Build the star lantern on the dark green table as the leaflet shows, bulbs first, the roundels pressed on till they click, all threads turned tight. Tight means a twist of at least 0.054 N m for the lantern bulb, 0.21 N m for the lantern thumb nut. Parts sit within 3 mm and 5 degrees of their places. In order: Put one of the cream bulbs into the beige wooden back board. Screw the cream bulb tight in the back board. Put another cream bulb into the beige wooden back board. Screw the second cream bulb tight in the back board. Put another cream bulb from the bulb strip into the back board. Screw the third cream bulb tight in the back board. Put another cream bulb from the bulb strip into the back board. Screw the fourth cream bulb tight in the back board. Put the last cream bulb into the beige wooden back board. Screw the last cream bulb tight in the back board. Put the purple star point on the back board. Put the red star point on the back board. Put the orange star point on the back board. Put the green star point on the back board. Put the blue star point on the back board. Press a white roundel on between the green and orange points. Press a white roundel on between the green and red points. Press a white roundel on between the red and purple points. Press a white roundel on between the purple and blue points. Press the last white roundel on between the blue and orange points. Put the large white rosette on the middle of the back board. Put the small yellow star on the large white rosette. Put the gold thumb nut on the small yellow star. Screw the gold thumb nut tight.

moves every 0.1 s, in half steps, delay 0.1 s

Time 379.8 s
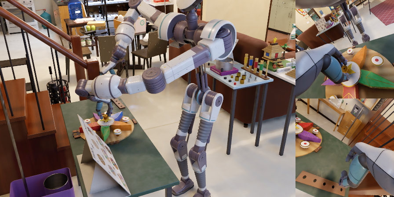C525 R420711770500600500406500466023t524528633i525589635m508555593e482584860 L425726671501600498441499420034t521469653i530415655m505414655e509653623

L504498500503392503500e591538390
L506500502503396503500
L504498501503402503500
L504498501505412504500e576516429
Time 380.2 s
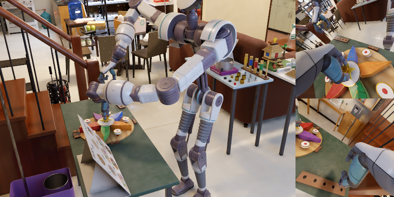C525 R420710770500600500406500466023t524528633i525589635m508555593e482584861 L426726671501600498513497401034t521469653i530415655m505414655e527660604

L503500503505418504500
L503500503503424503500
L503502503501428503500e545516468
L501500503501432503500
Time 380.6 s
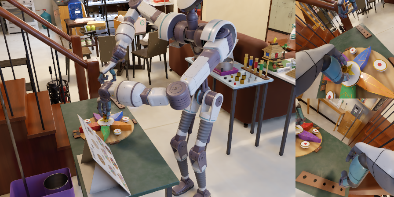C525 R420710770500600500406500466023t524528633i525589635m508555593e482584861 L426725671501600499565499424034t521469653i530415655m505414655e538661594

L503502503501432503500
L501498503499430502500
L500502504499430502500
L498500506497426501500
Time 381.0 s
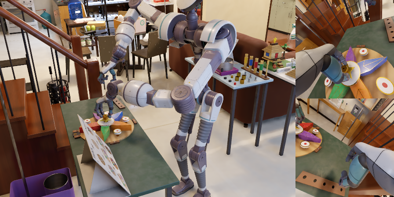C525 R420710770500600500406500466023t524528633i525589635m508555593e482584860 L426726672501600501594499466034t521469653i530415655m505414655e542667594

L498500506497416501500
L497498503497406503500
L497500503495398502500e468554575
L497500503496394500500
